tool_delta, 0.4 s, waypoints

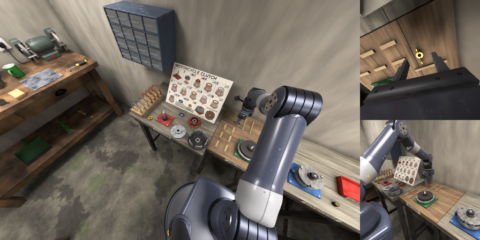R 404 667 479, -1 100 0, 59 0 81, 62. Base. Camera 715, 0 81 58, 100 0 0

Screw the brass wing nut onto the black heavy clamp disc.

R501500504500499493476 B500500500
